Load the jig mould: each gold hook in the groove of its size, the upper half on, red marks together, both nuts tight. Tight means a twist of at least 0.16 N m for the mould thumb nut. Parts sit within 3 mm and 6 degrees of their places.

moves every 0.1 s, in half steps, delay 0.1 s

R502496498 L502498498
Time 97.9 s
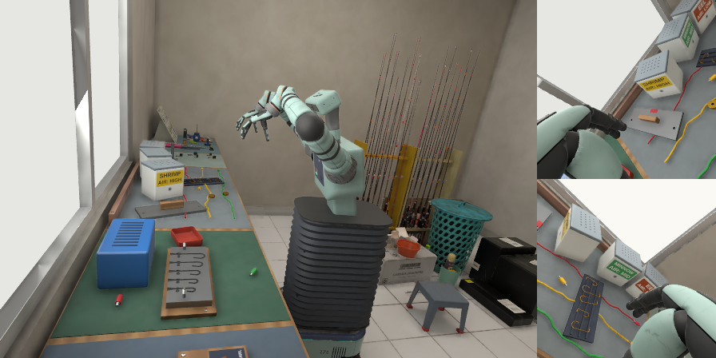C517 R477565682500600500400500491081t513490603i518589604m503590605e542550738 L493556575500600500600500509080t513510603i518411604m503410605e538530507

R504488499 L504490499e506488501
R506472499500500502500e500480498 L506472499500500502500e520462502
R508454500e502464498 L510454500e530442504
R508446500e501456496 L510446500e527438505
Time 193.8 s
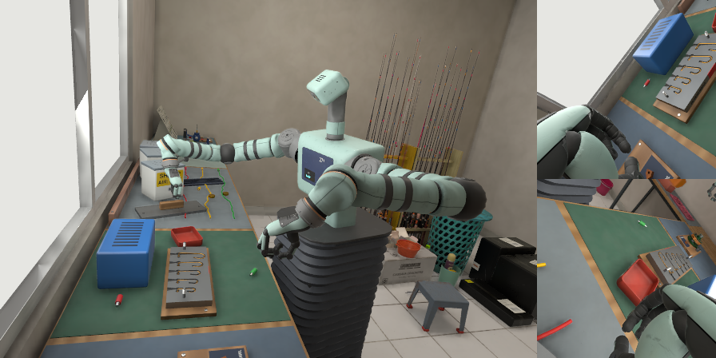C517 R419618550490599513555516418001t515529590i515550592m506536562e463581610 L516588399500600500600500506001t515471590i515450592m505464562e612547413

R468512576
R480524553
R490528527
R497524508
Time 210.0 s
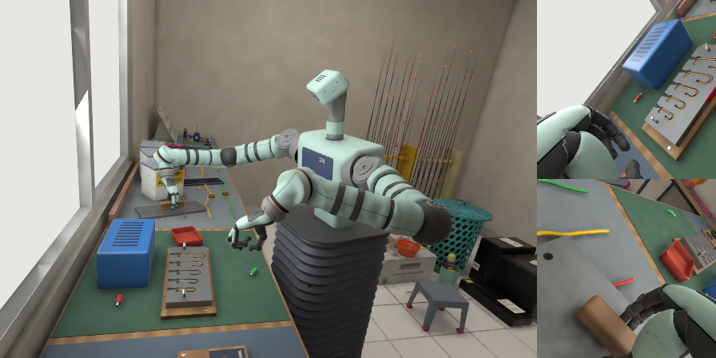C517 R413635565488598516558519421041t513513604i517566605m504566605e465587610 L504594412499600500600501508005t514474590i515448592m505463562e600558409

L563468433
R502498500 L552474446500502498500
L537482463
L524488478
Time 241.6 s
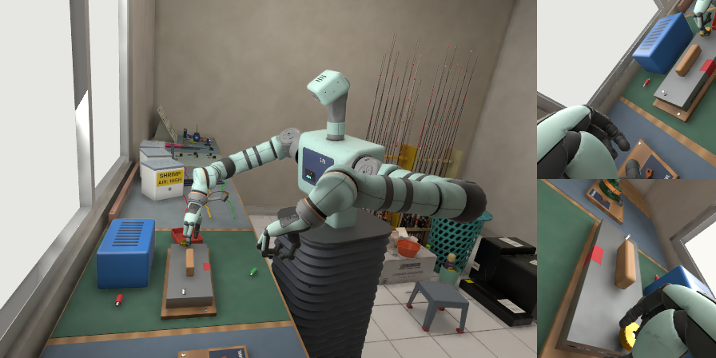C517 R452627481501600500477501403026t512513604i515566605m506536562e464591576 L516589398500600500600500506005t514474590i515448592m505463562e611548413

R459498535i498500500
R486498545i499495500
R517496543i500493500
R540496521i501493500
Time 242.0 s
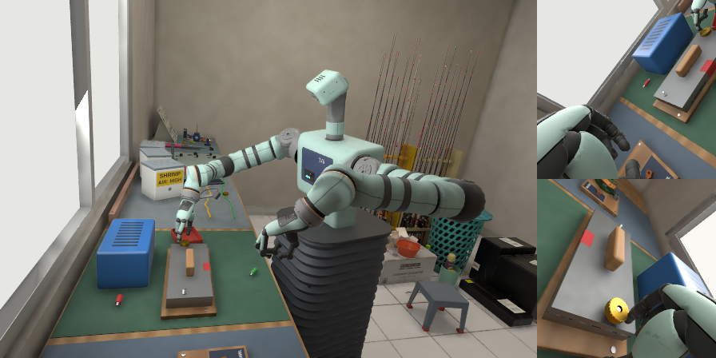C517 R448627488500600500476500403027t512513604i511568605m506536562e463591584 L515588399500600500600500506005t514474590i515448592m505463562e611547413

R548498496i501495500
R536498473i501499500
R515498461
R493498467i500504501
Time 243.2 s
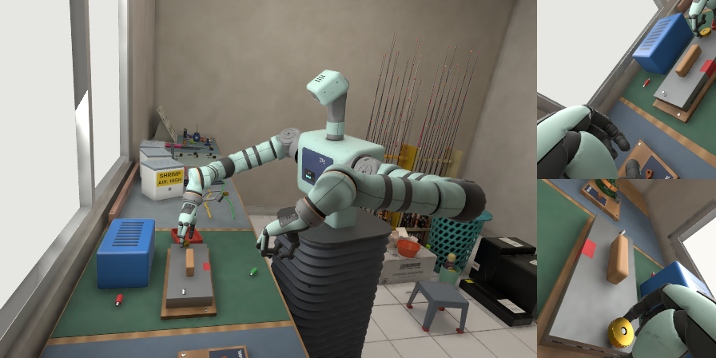C517 R450627481501600500477500403027t512513604i513569606m506536562e464591576 L516588399500600500600500506005t514474590i515448592m505463562e611547413

R489496515
R476498530i500494499
R487498541i501492499
R511498543
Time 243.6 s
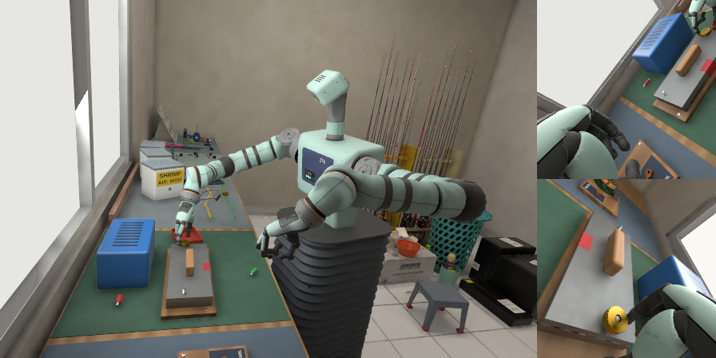C517 R447628485500600500476500403026t512513604i511568605m506536562e463591581 L516589399500600500600500506005t514474590i515448592m505463562e611547413

R532496527i502493499
R546496506i502496500
R539498483i501499500
R521498466i500503501
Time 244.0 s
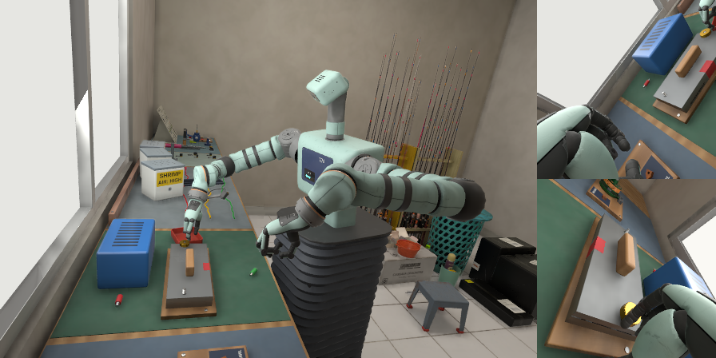C517 R455627487500600500477500403023t512513604i513561605m506536562e464592583 L516588399500600500600500506005t514474590i515448592m505463562e611547413

R495498465i499504501
R470498478i499505501
R456498501i499505500
R452498524i498502500
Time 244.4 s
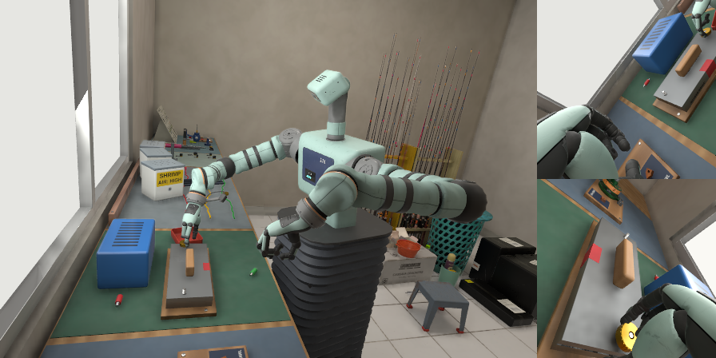C517 R451628481501600500477501403028t512513604i514571606m506536562e464591577 L516589398500600500600500506005t514474590i515448592m505463562e611548413

R469498536
R493498538i499494500
R510496529i500494499
R517496519
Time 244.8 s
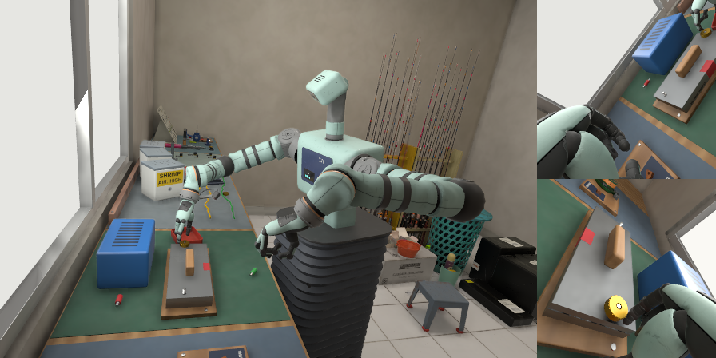C517 R447628488501600500477500403026t512513604i512566605m506536562e463591583 L516588399500600500600500506005t514474590i515448592m505463562e611547413

R513498511
Ri500501500
R500498502
hold
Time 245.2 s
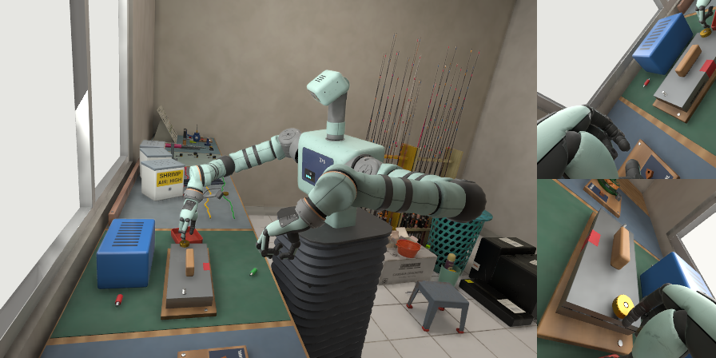C517 R449628489500600500477500403025t512513604i512565605m506536562e463591584 L516588399500600500600500506005t514474590i515448592m505463562e611547413

Ri501501501
R516496501
R534496497
R539498489
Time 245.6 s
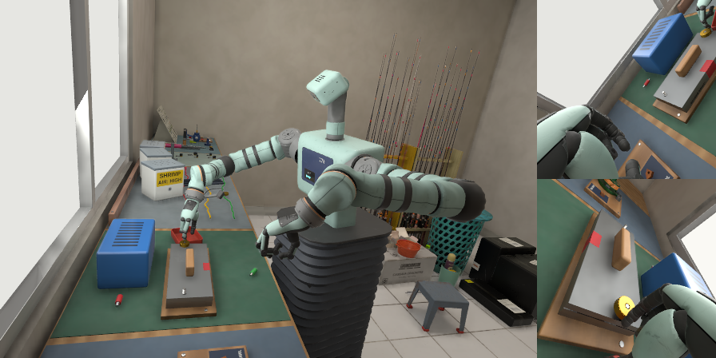C517 R452628489500600500477500403024t512513604i513563605m506536562e463592584 L516588399500600500600500506005t514474590i515448592m505463562e611547413

R527498482i500504500
R516498481
R507498483
R503496490i500502500
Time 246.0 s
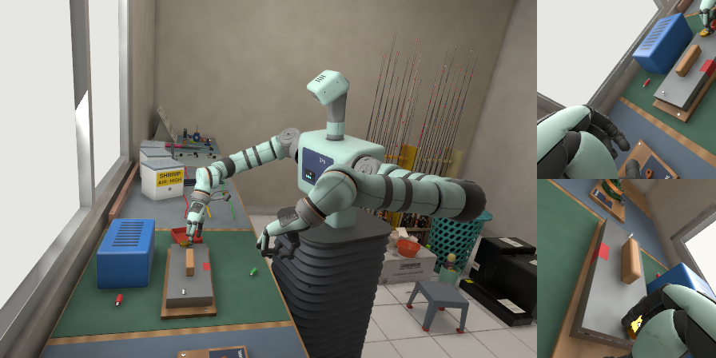C517 R456628484501600500477501403025t512513604i513566605m506536562e464592580 L516588399500600500600500506005t514474590i515448592m505463562e611548413

Ri500501500
Ri500499500
hold
Rt500501500
R498490500500488500500t500503500i500498500
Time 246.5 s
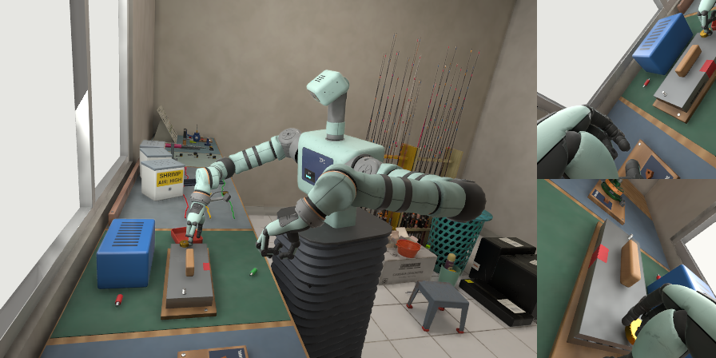C517 R456628484501600500477500403025t512513604i513566605m506536562e464592580 L516588399500600500600500506005t514474590i515448592m505463562e611547413

R492480495500472500500t500500501i500499500
R485480489500456500500t500503500i500496500
R477490482498442500500t501500500i500499500
R475500480498438500500
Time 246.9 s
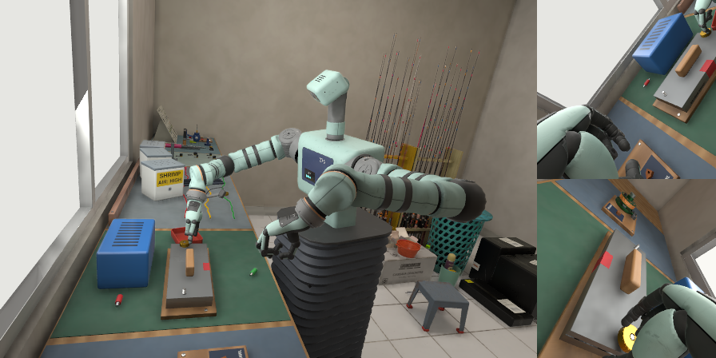C517 R453625482501600501502501400022t512515604i513563605m506536562e463589575 L516588399500600500600500506005t514474590i515448592m505463562e611547413

R477506482498440502500t500499500
R487510489498452502500
R496514498498470502500
R502508502500486502500
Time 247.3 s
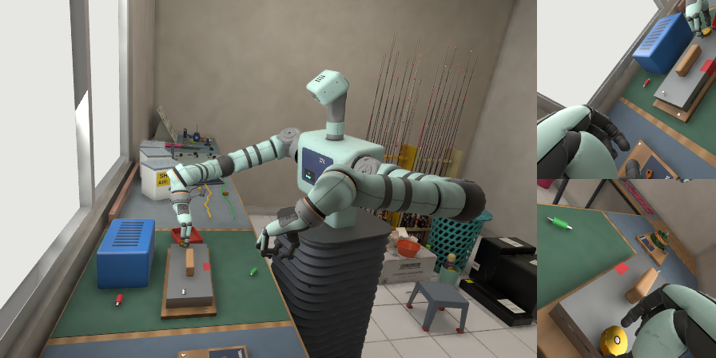C517 R449628478501600499541499409023t513515604i513564605m506536562e465587565 L516588399500600500600500506005t514474590i515448592m505463562e611547413

R502500504
hold
R500498502500500500500
hold
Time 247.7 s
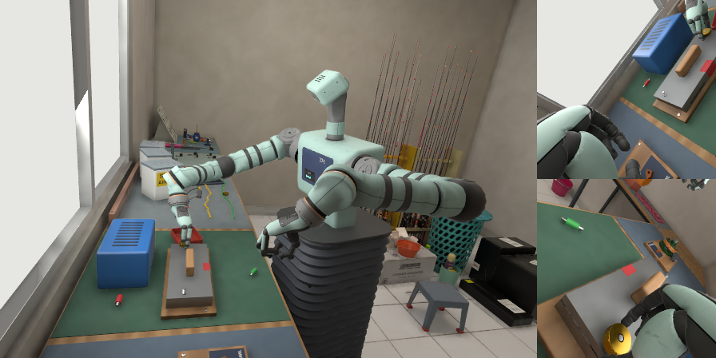C517 R449628478500600500544500410023t513515604i513564605m506536562e465587565 L516588399500600500600500506005t514474590i515448592m505463562e611547413

hold
Rt500501500i500499500
Rt500505500i500495500
hold
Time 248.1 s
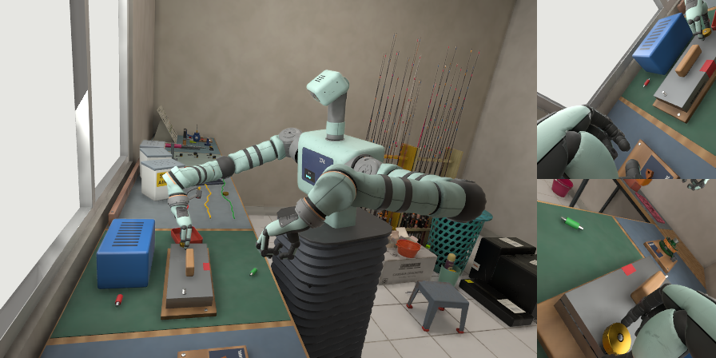C517 R449629478500600500544500410021t513516604i513562605m506536562e465587565 L516588399500600500600500506005t514474590i515448592m505463562e611547413

Rt500505500i500495500
Rt500504500i500495500
Rt500504500i500495500
Rt500501500i500497500
Rt501513497i502486496m500500499
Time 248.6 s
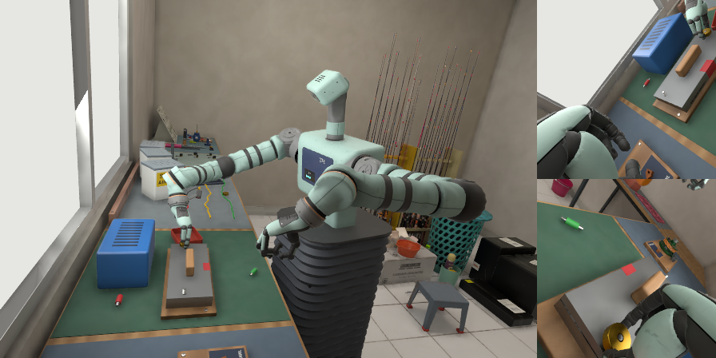C517 R449629478500600500544500410014t513520605i513558606m506536562e465587565 L516588399500600500600500506005t514474590i515448592m505463562e611547413

Rt502524492i504476491m500500497
Rt503529488i505471486
Rm500500497
R502496504500514500500t503529488i503470486m500500497
R502496504500536500500
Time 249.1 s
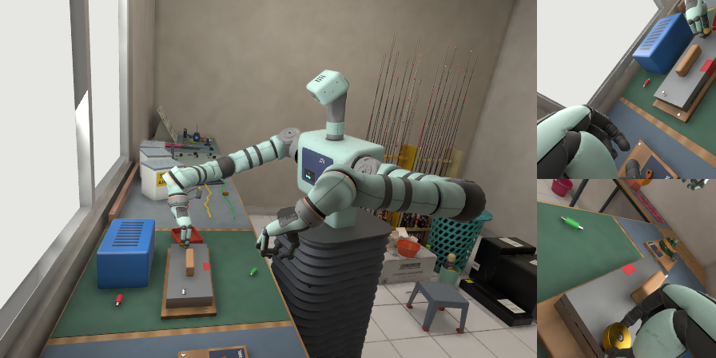C517 R449629478500600500543500410011t513522604i514556605m506536559e465588566 L516588399500600500600500506005t514474590i515448592m505463562e611547413

R502496504500548500500m500500497
R502496504500550500500
R500496504498534500500t508530488m500500497
R500496504498514500500
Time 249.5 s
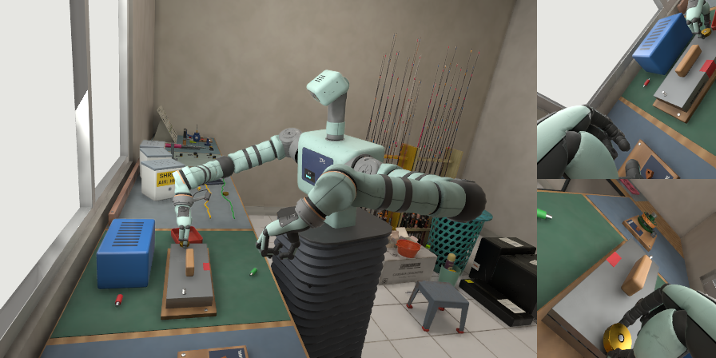C517 R449629478500600500511500401011t509522604i515556605m506537555e464589572 L516588399500600500600500506005t514474590i515448592m505463562e611547413

hold
Rt509529488m500501499
hold
R502496504500516500500
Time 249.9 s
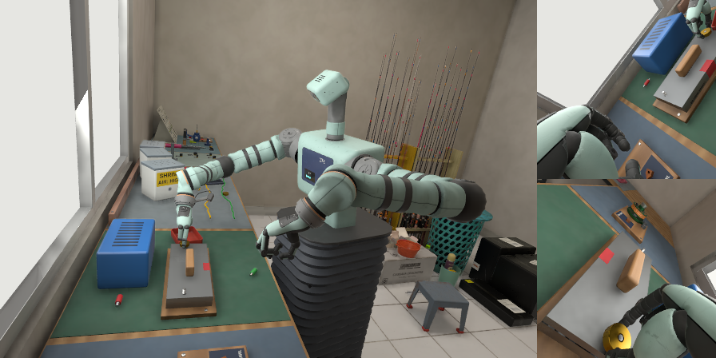C517 R449629478500600499507499400011t511522604i515556605m506537553e464589572 L516588399500600500600500506005t514474590i515448592m505463562e611547413

R502496504500538500500e504506506
R502496504500534502500
R502496504500516502500
R502496502500504500500
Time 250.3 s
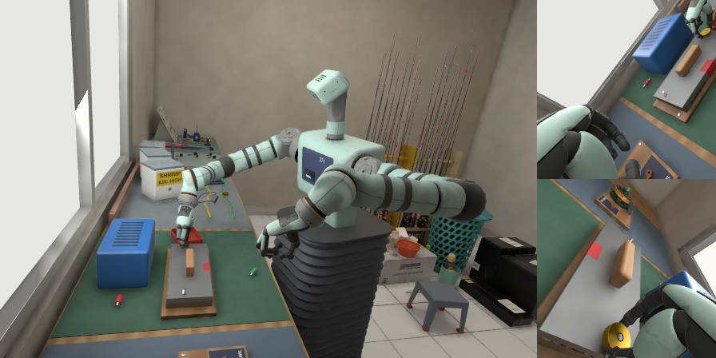C517 R449629478500600500487500401012t512522604i515556605m506537553e464590574 L516588399500600500600500506005t514474590i515448592m505463562e611547413

Rt507529487i503471486
hold
R502496504500516500500
R502496504500538500500
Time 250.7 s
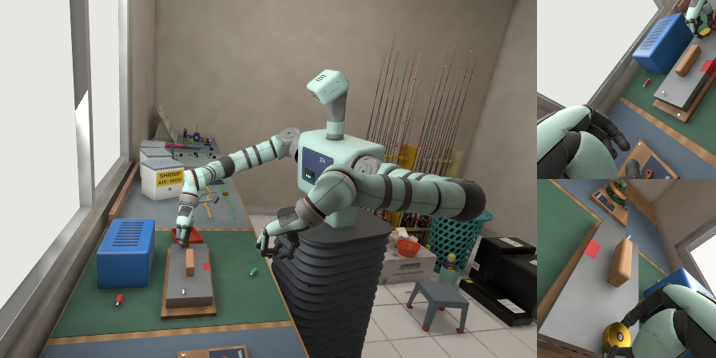C517 R449629478500600500485500401012t515522604i513556605m506537553e464590574 L516588399500600500600500506005t514474590i515448592m505463562e611547413

R504496502500536500500
hold
Rt502529488i506471487
hold
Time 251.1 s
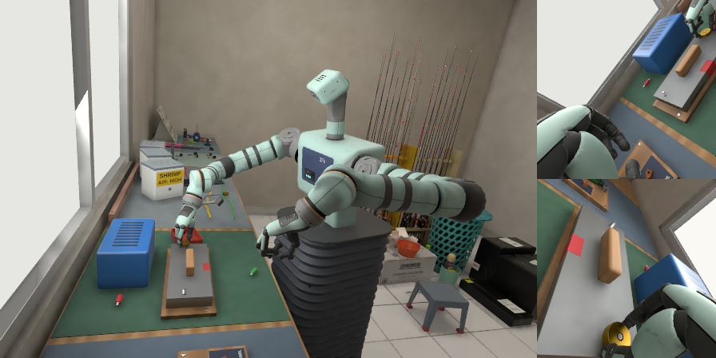C517 R449629478500600500466500406012t517522604i512556605m506537553e464590574 L516588399500600500600500506005t514474590i515448592m505463562e611547413

hold
R504496502500514500500
R504496504500532500500
R504496504500540500500t501529488
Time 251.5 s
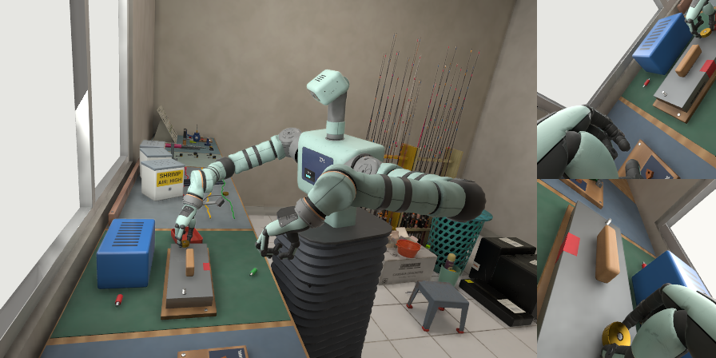C517 R449629478500600500456500410011t516523604i512556605m506537553e465591573 L516588399500600500600500506005t514474590i515448592m505463562e611547413

R504496502500542500500
R502496502500530500500
R502496502500512502500
hold
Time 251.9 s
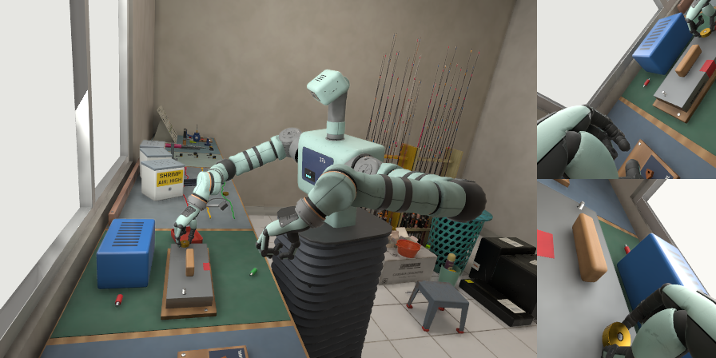C517 R449629478500600500438500422012t515522604i512556605m506537553e466592571 L516588399500600500600500506005t514474590i515448592m505463562e611547413

hold
R502496504500520500500
R502496504500538500500t501529488
R502496502500542500500
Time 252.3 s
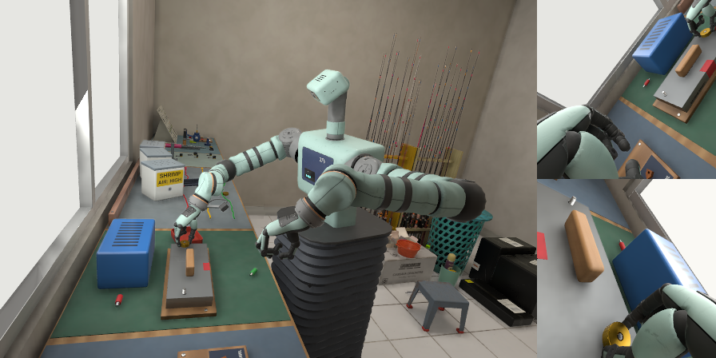C517 R449629478500600500427500431012t515522604i512556605m506537553e467593569 L516588399500600500600500506005t514474590i515448592m505463562e611547413

R502496504500540500500
R502496504500526500500
hold
hold
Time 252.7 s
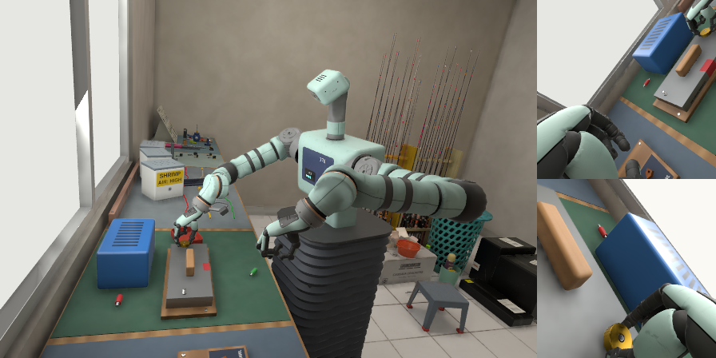C517 R449629478500600500416500447012t510523604i512556605m506537553e469594566 L516589399500600500600500506005t514474590i515448592m505463562e611547413

R500496506500518500500
R500496506500536500500
R500496506500544502500
R502496506500542502500t509529488
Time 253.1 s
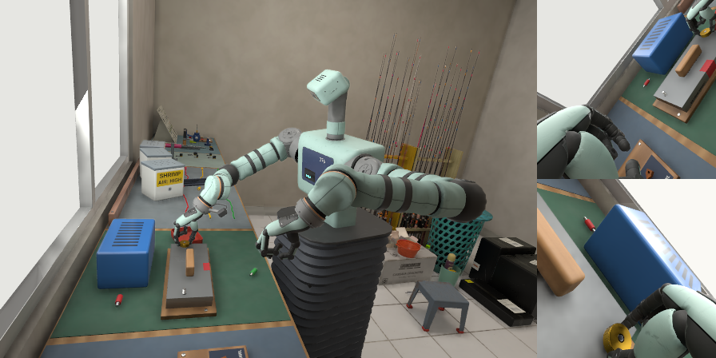C517 R449629478500600500406500466011t507523604i513556605m506537553e471595561 L516589399500600500600500506005t514474590i515448592m505463562e611547413

R502496506500526500500
hold
Rt514529488
hold
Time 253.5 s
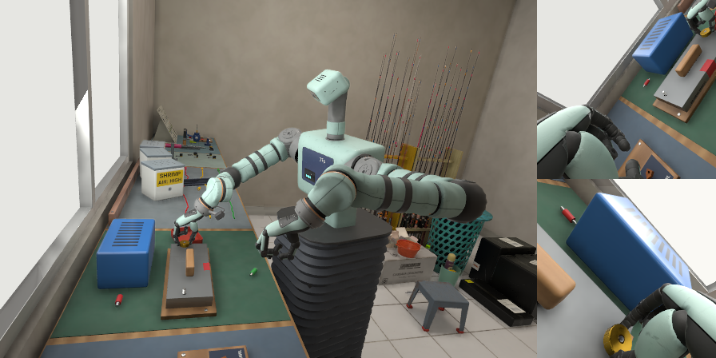C517 R449629478500600499403499476011t506523603i513556605m506537553e473596559 L516588399500600500600500506005t514474590i515448592m505463562e611547413

R502496506502506500500
R502496506502526500500e510498475
R504496498500540500500
R504496494500530500500
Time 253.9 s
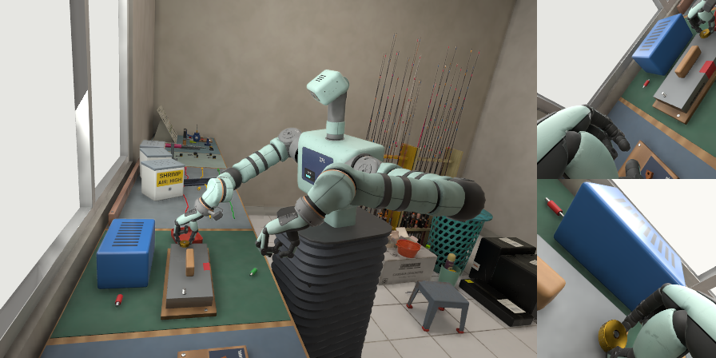C517 R449629480499600500400499493009t510524604i513553605m506537553e475597555 L516588400500600500600500506005t514474590i515448592m505463562e611547413

hold
Rt512529488i505474488
hold
R504496496500504498500
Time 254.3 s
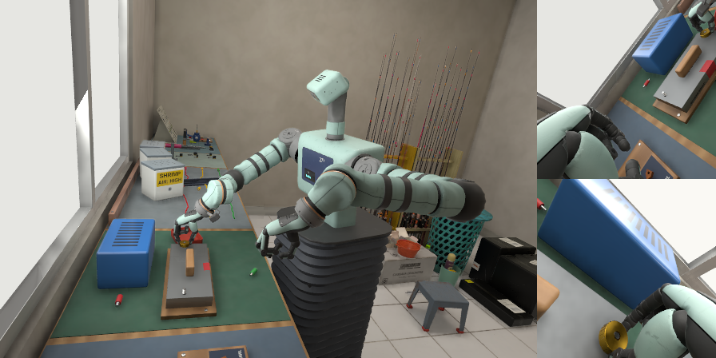C517 R449629479499600500400499498009t508524603i513554605m506537553e476597554 L516588399500600500600500506005t514474590i515448592m505463562e611547413

R504496496500522498500t514529488
R504496496498540500500
R506496494498530500500
hold
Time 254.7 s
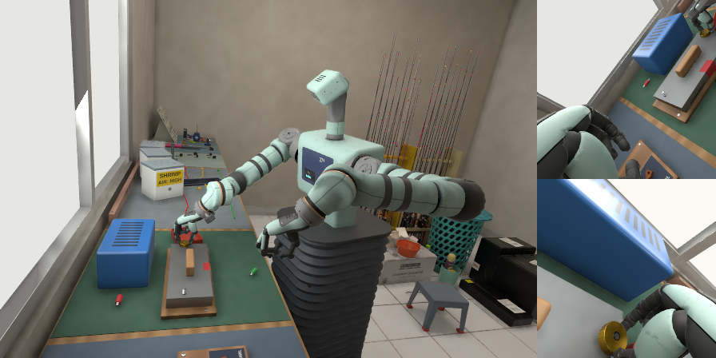C517 R449629479500600500402500518008t506525603i514554605m506537553e480598549 L516588399500600500600500506005t514474590i515448592m505463562e611548413

R504496496500502500500t517528488
hold
R504496494500504500500t518528487
R504494494500524498500
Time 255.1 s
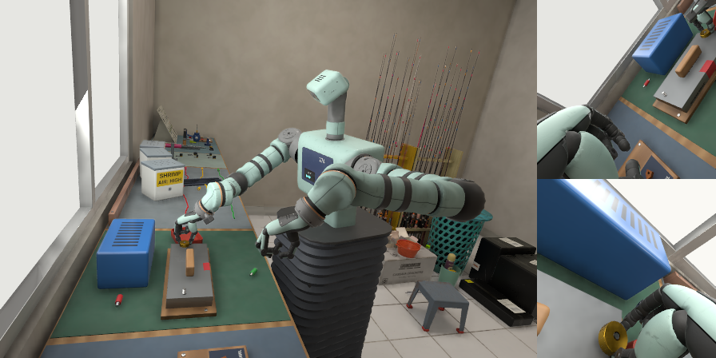C517 R449629479499600501402499519008t506525603i514554605m506537553e481598548 L516588399500600500600500506005t514474590i515448592m505463562e611548413

R506494496498540498500t519528487
R506496494498530500500t509526489i504473487
Re503484482
hold
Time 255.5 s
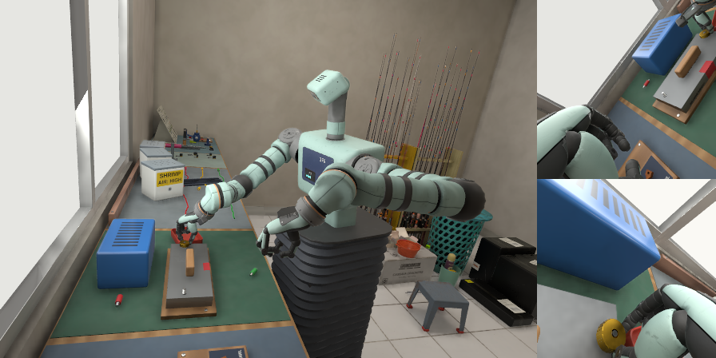C517 R449629480499600500408499538002t505530602i513552604m506537553e485598543 L516588399500600500600500506005t514474590i515448592m505463562e611548413

hold
R505484492
R503474492
R503470490
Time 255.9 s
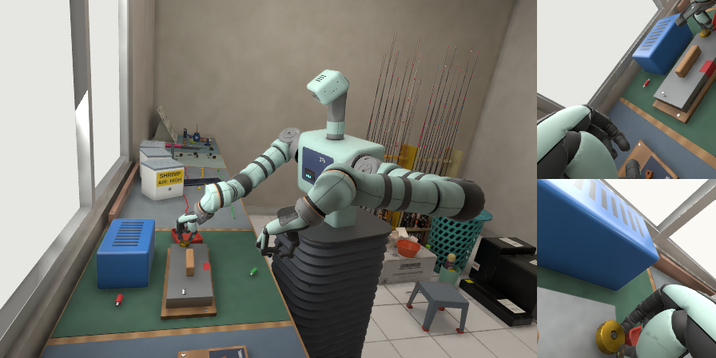C517 R449627480500600500408499539000t504535600i513550604m506537553e485598543 L516588399500600500600500506005t514474590i515448592m505463562e611548413

R505474490t511517493i505475487
Ri505476488
R506494500500500500500t506510496
Rt504486507i497513505m500500502
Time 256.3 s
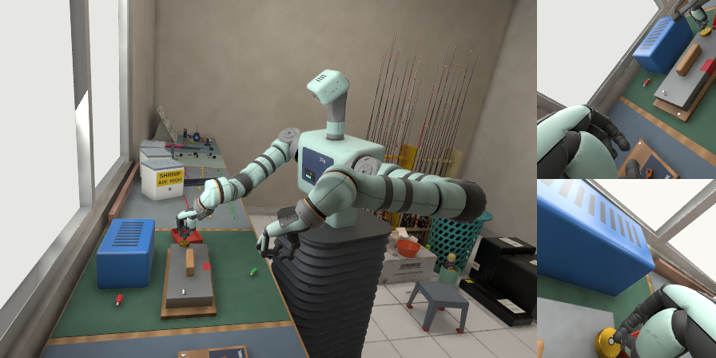C517 R450624478500600500408499539000t508543597i516534598m506537553e486597541 L516589398500600500600500506005t514474590i515448592m505463562e611547413

R500496506t504490507i497512507m500499509
Rt505491507
Rt506496504i499504503
Rt503502501i500498501
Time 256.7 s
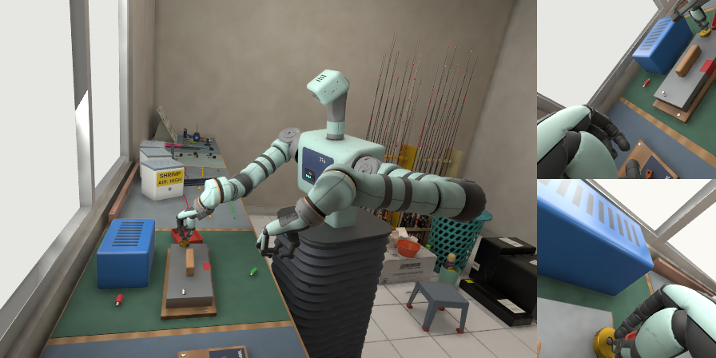C517 R449624478500600500408500539000t512533605i514546605m506536562e486597542 L516588399500600500600500506005t514474590i515448592m505463562e611547413

Rt501494500i499505500
Rt500488500i499511500
Rt500483500i499517500
Rt500485500i499515500
